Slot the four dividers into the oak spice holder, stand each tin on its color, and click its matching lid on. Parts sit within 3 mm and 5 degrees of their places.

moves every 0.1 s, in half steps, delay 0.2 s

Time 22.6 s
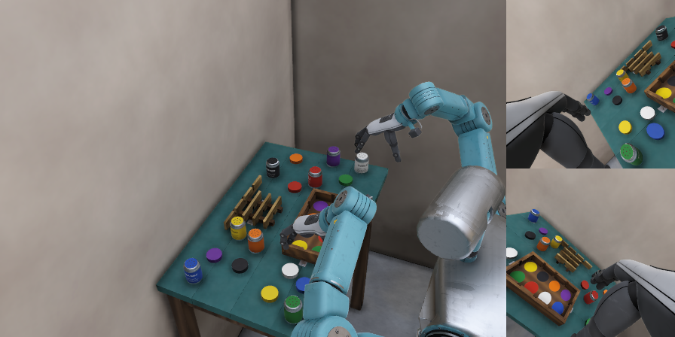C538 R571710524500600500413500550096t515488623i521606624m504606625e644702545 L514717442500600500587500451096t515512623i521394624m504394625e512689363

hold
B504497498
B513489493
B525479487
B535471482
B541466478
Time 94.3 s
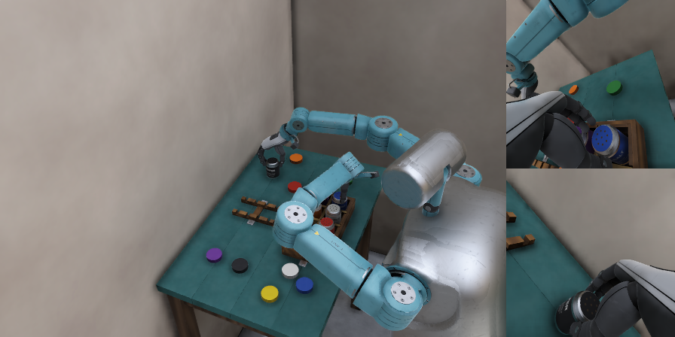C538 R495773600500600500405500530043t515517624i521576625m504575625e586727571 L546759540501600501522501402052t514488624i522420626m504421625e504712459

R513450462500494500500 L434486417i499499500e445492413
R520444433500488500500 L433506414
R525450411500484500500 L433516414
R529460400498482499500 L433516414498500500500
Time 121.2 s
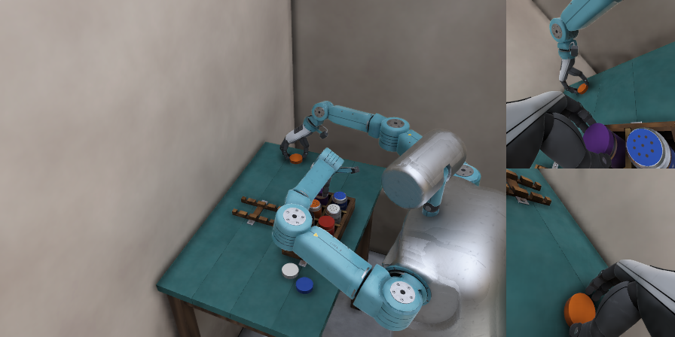C538 R518783622500600500400500509047t515516624i521579626m504578625e599734578 L534764551501600502521502402044t516483624i521424626m504424625e504717461

Rt500501500i500498500m501500500 L498506500t499500500i501500500m500501500
Rt500507499i500496499m500500499 Lt500501500i500499500m500499500
Rt501513498i500493498m500499499 Lt500501500i500498500m500498500
Rt501515498i500492498m500497499 L500492500t500502500i499498500m500497500
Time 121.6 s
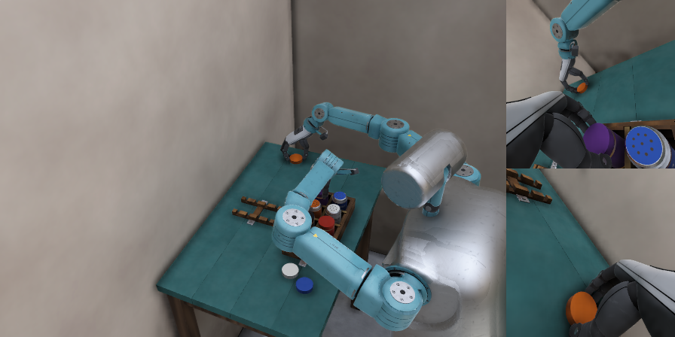C538 R518784622500600500400500509047t515515624i521577626m504576625e598734578 L534765551501600502521502402046t515485625i521423625m504424625e504717461

Ri500491499m500496499 L500474500i500498500
L496466516504500501500
L489474540511500503500i500499500m500499500
Ri499490499 L487492547514500505500
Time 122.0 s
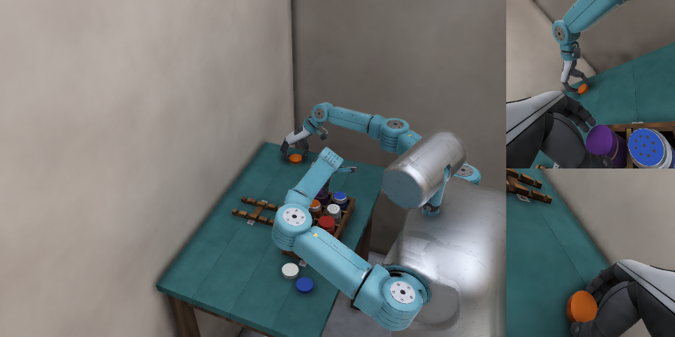C538 R518784622500600500400500509044t515517624i522577625m504576625e598734578 L534761552501600503521503402051t515487625i521421626m504421625e505716461

L492506533509500504500
L496516516505500503500
L497524505t500499500
L500526502
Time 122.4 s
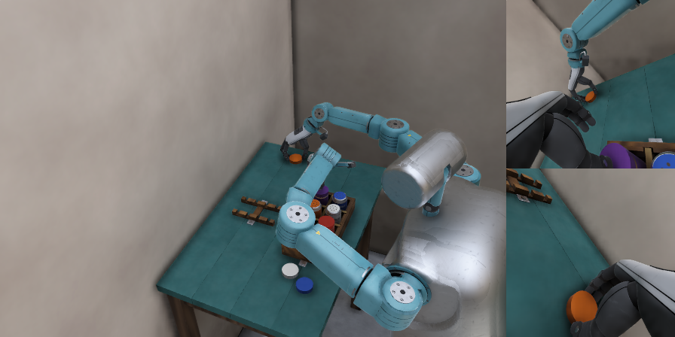C538 R518784622500600500400500509044t515517624i521577625m504576625e598734578 L532761559498600510521510403051t515487625i521420625m504421625e507718464

L500534500e498510500
L498538500e496510499
hold
L497532503
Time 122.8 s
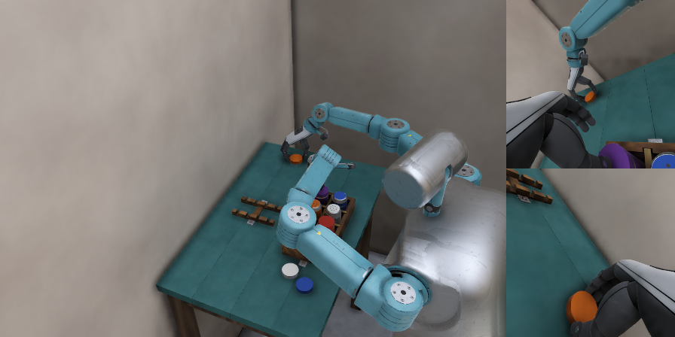C538 R519783621500600500400500509044t515517624i521577625m504576625e598734578 L532762559498600510521510403051t514486624i521420625m504421625e507717464

L497526503
L497520503
L497516503t502500501
R500494500 L497504503
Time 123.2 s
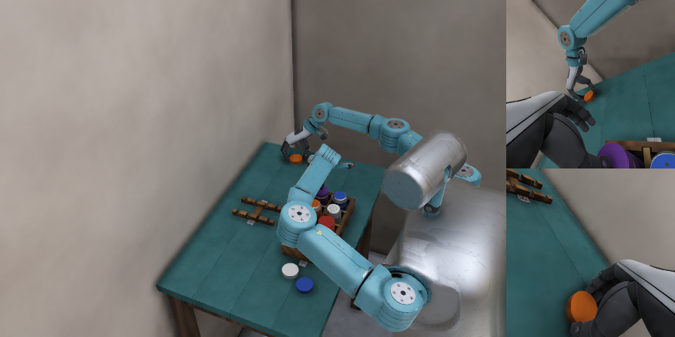C538 R518784621500600500400500509044t515517624i521577625m504576625e598735578 L532762559499600508521509403050t514486624i521420625m504421625e507717464

R500480494 L498488500t502500501
R500462475e532472511 L495464487504504501500
R505450447 L490440461502512501500t500499500
R507450422 L485448430500524500500t499502500i500497500m500497501
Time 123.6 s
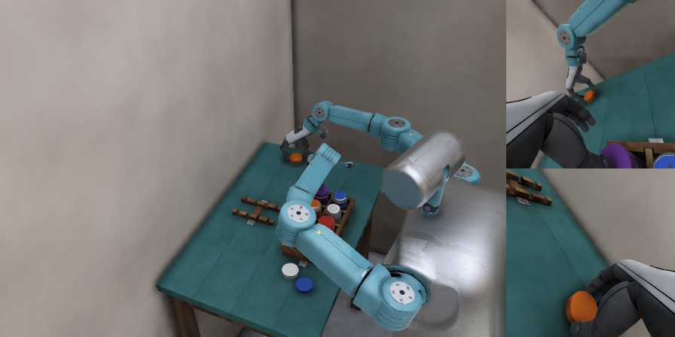C538 R518780620500600500400500509044t515517624i521577626m504576625e602732580 L531759558498600509520510403051t516486625i521420625m504421625e507716463

R509460405 L479476406498534499500
R507468397 L474500393496538499500i500498500m500498500e432512401
R508470391 L474510387496540499500e440518399
R510472390 L476512386496540499500e451520401
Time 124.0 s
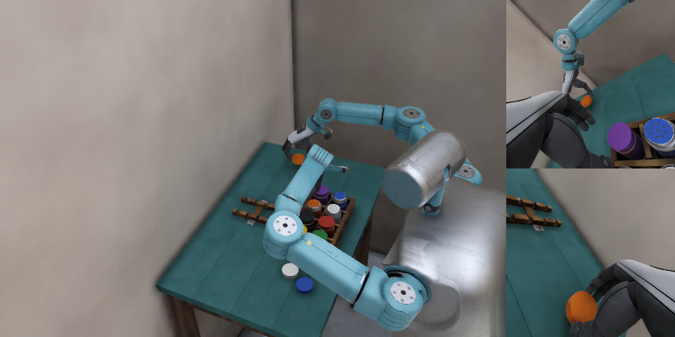C538 R520771602500600501400500509044t515517624i521577626m504576625e614726583 L528752541500600509499509400055t515488625i521418626m504418626e495715447

R508472393 L476514388494540500500e459526403
R508472393498498499500 L474514389494540501500
R508472393 L476514386494540501500
R508472393 L476514386494540501500
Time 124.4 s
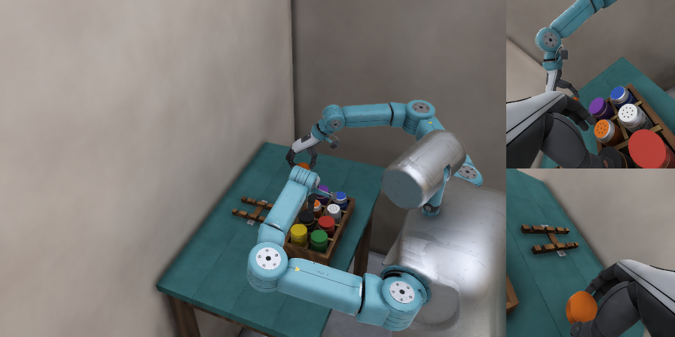C538 R522765579500600501400500509044t515517624i521577626m504576625e619721583 L523755518501600506472506404055t515488625i521418626m504418625e486720426

R509472395e492470494 L474512387494540501500
R509474395 L474512389494540501500
R508474393 L476512388494540501500
R509482397 L477520390496540501500e509522413
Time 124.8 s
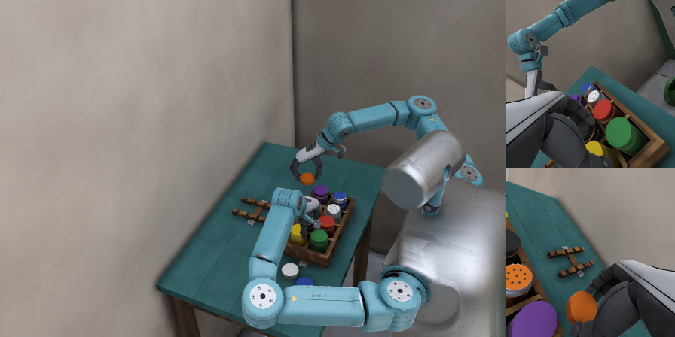C538 R525759557500600501400500509044t515517624i521577626m504576625e617715582 L518757494501600503446503416055t515488625i521418626m504418625e484727407

R509498403498498500500 L476534395496538501500e515524418
R506516426 L480554412496530501500e517526428
R504526458 L487576439496522501500
R502526485500500498500 L494578467496512499500
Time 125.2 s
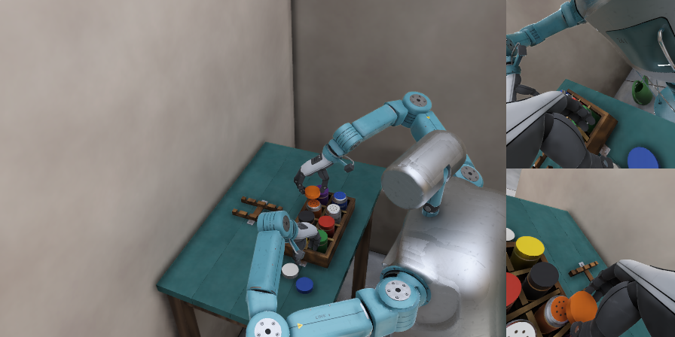C538 R526757539499600500400499508044t515517624i521577626m504576625e612712580 L514762475500600502428501430055t515488625i521418626m504418625e486730393

L497562486498506499500
R500504500 L499536496
hold
L500504500
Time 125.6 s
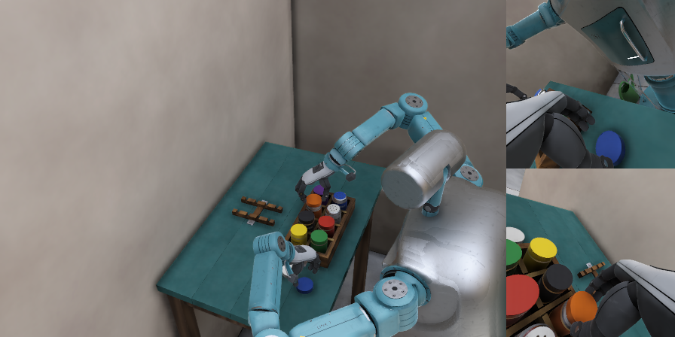C538 R527761536500600500400500508044t515517624i521577626m504576625e609712579 L513776468501600501423501437055t515488625i521418626m504418625e489737385

hold
hold
R499506502498500500500 L500514500
R499512504496500499500 L500528500t500497500i500503500m500503500
R499516504496500499500 L500534500t500495500i500505500m500505500
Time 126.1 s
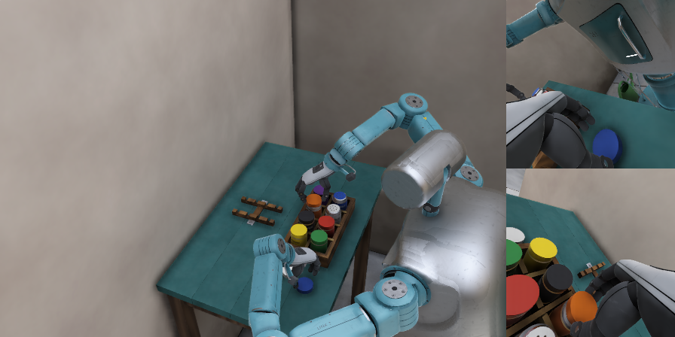C538 R527761536500600500400500508044t515517624i521577626m504576625e609713580 L513778468500600500423501437055t515488625i521418626m504418625e489738385

R499514502 L500530500i500505500m500505500
R500510500 L500518500t500496500i500505500m500505500
R502508500t501510499i499493499m500498500 L500508500t500501499i500501500m500505500
R500506500t500503500i500498500m500499500 Lt500498499i500502500m500501500
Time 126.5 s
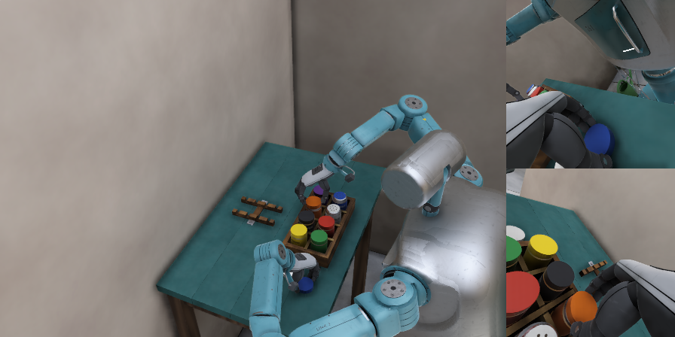C538 R527764536500600498400500508044t515517624i521577626m504576625e609715580 L513783468501600500423501437047t515485625i521422626m504423625e489740385

R500504500t500499500i500501500m500501500 Lt500492499i500504500
Rt500499500i500501500m500501500 Lt501485498i500508499m500501499
R500498500t500499500i500502500m500502500 Lm500503499
R500484500t500498500i500502500m500502500 Lt501486498i500510498m500505499
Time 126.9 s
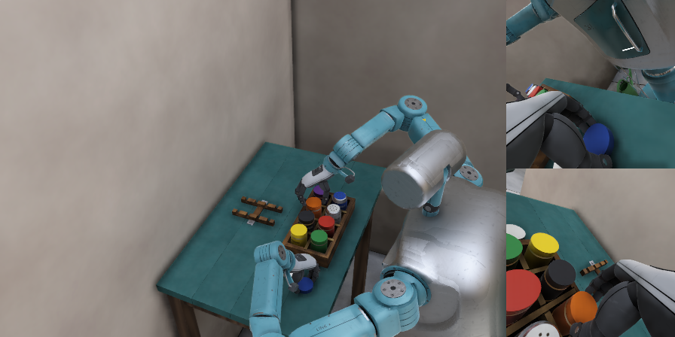C538 R527765536500600498400500508047t515515624i521579626m504577625e609715580 L513784468500600500423501436045t515484624i521423626m504423625e489740385

R494468501500500502500 Lm500506499
R474470502503500512500
R453484503504500517500m500501500
R458502504504500516500e482500494
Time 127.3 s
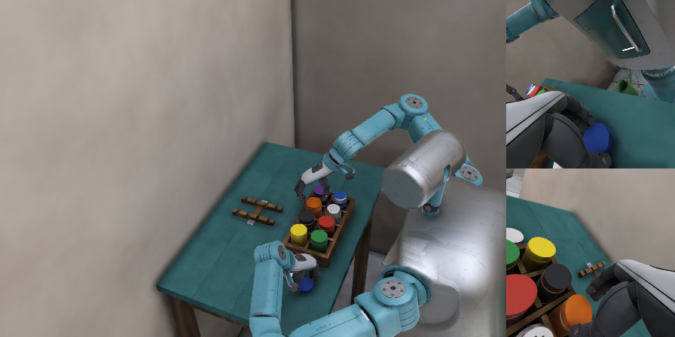C538 R525760536497600499400497508050t515514624i521580626m503579625e609713580 L513784468500600500423500437044t515483624i522424625m504424625e489740385

R476514504504500509500e489502497
R492520502m501501500
R498524500i500499500
R500530500
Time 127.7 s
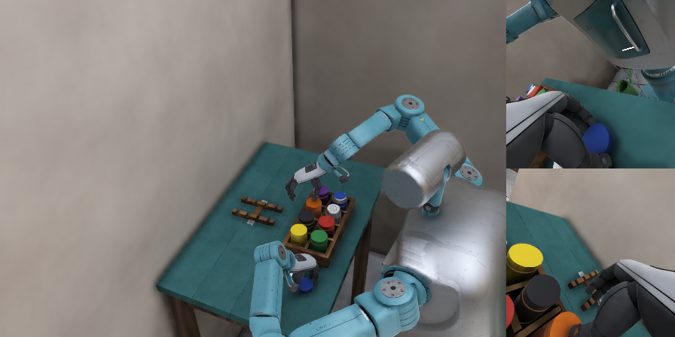C538 R518761537489599501401489508052t515513624i521580626m504579625e606714579 L513784468500600500423500437044t515483624i522424625m504424625e489740385

R500536502 L498498500
R500538502t502501501 L499484502
L499464504
R501530504 L500436510
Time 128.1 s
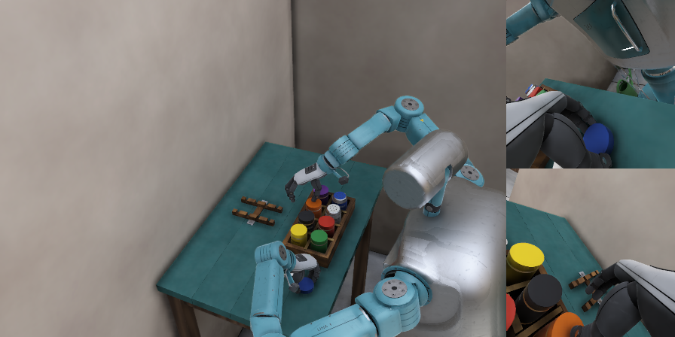C538 R518762537490599501401490507051t513513623i521580626m504580625e606714579 L513782468500600500423501436044t515483624i522424625m504424625e489740385

R499524504t504501502 L507414519e488462528
R499518504 L516406539
R500512502t504501501 L527416559
R500498502 L538442579
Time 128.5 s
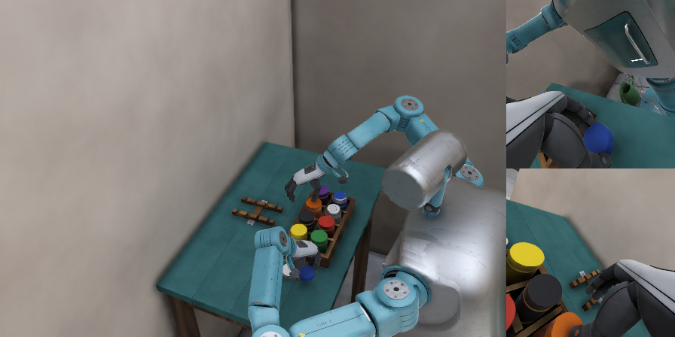C538 R518762537491600501401491507051t514513624i521580626m504580625e606714579 L514769471500600501423500437044t515483624i522424625m504424625e488735387

R503480505 L546470594
R509450520 L550490601e496478610
R519430543500500500500t499497500i500503500m500503501 L552498602
R528436569500500498500t498491500i500509500m500508501 L552502602
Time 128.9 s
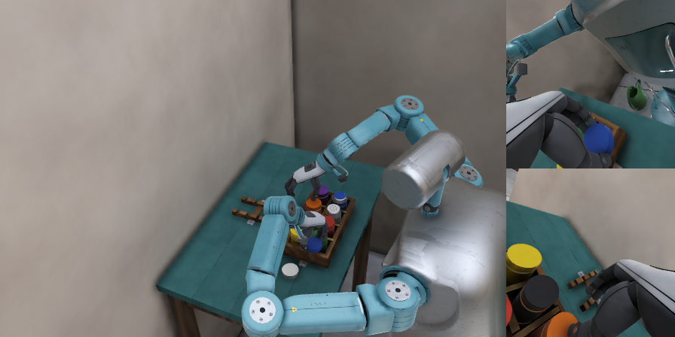C538 R519757539490600501401490508050t517514625i521580626m504580625e608713579 L524758491500600500423500437044t515483624i522424625m504424625e484728412

R534454588499500496500t498491499i500509500m500509500e563496513 L551504605
R539468598499500496500e563504513 L551502605
R541474599499500496500e558508510 L552502602e519492559
R542480601499500494500e551512508 L550504603e543492600
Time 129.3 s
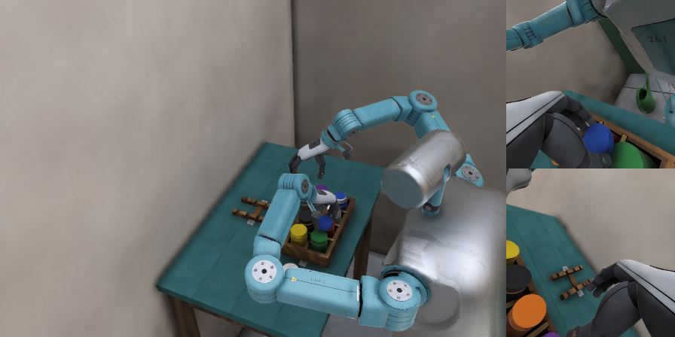C538 R525746556492600501401492508067t515506624i521588626m504589625e620711581 L534758512500600500423500437044t515483624i522424625m504424625e488725435

R540478601500500494500t500499500e540510504 L548504603
R542476601501500496500e533506502 L549502599500500502500
R543480599501500496500 L544506588
R538482596500500494500 L531512567e547494556
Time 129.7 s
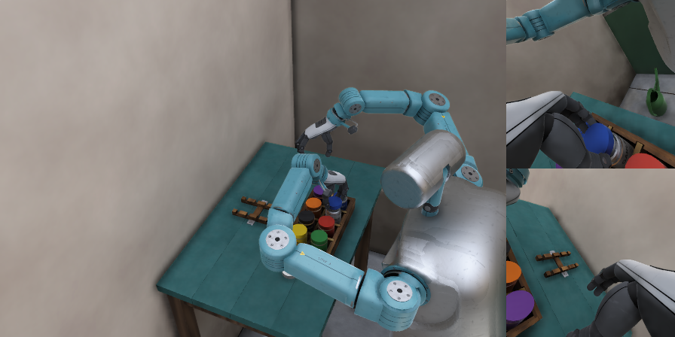C538 R534742577496600500400496507070t515504624i521589626m504590625e629714583 L545759533500600499423500437044t515483624i522424625m504424625e498723455

R534488588 L519514543e531490532
R525494566 L507508519e513490511
R516502541501500498500 L501502506
R509504518
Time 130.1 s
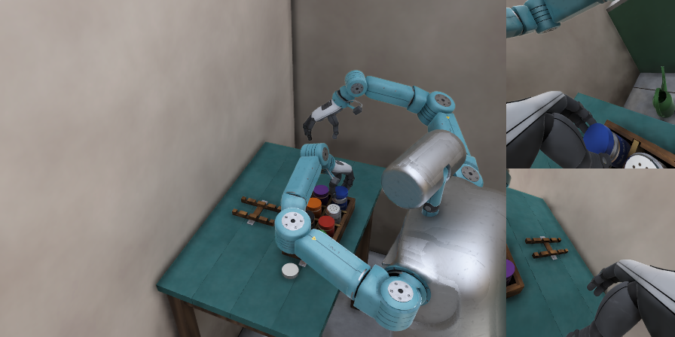C538 R541739594499600500400499507070t515504624i521589626m504590625e632715583 L549761543500600500423500436044t515483624i522424625m504424625e506722464

R501502506
hold
hold
hold
hold
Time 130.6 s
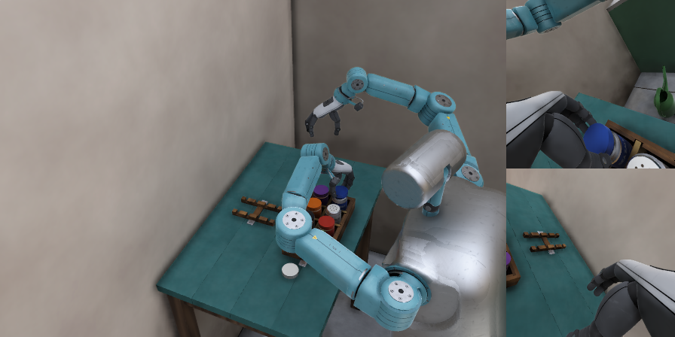C538 R542739597500600500400500507070t515504624i521589626m504590625e632715583 L549761543500600500423500436044t515483624i522424625m504424625e506722464

hold
R500500498
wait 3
L501506498503500503500
L501514498505500505500
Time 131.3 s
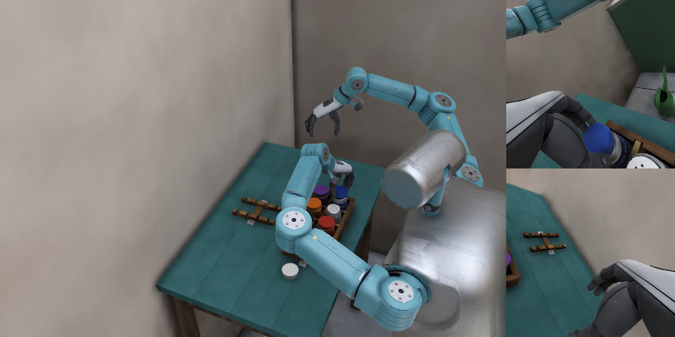C538 R542739597500600501400500507070t515504624i521589626m504590625e632715583 L549761543500600500423500436044t515483624i522424625m504424625e506722464

L500518498
L500518500502500501500
L500514500
L500508500t501490499i499507499m501503499
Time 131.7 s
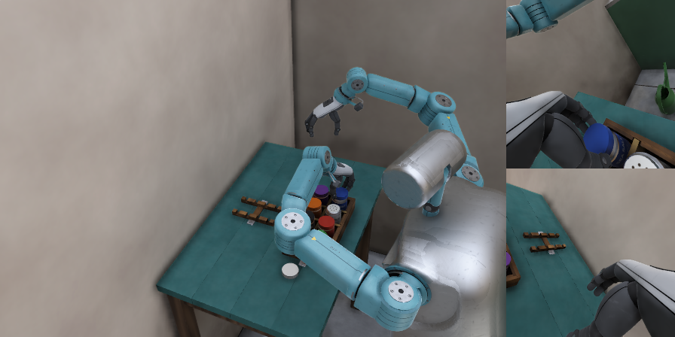C538 R542739597500600500400500507070t515504624i521589626m504590625e632715583 L549764543498600503423500436044t515483624i522424625m504424625e505723463

L500504502t500497500i499502500m500501500
L500504502t500501500i500499500m500499500
Lt500501500i500499500
L500500500t500501500i501498500m500498500
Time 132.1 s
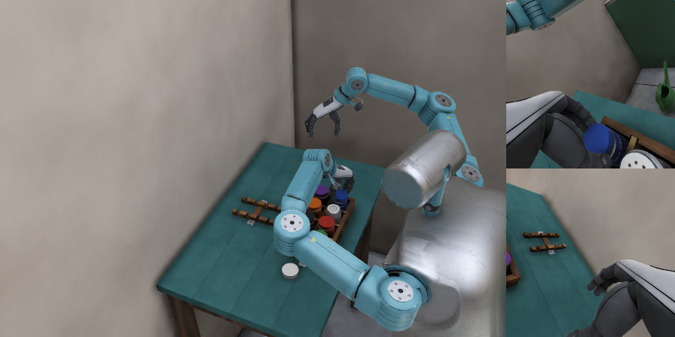C538 R542739597500600500400500507070t515504624i521589626m504590625e632715583 L549765543497600503423500437045t515485624i521424625m504424625e505724463

L500488500t500501500i500498500m500497500
L502474501t500501500i500498500m500498500
L514470513502500493500e510480508
L525474525505500486500m500499500e516482515
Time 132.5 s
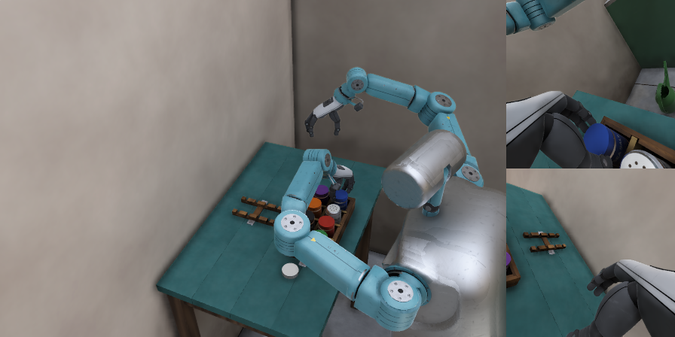C538 R542740597500600500400500507070t515504624i521589626m504590625e632715583 L549764543497600503423500436049t515486624i522421625m504422625e505723463

L526488529504500484500e516498517
L522500523503500487500
L514510515502500493500
L508516506
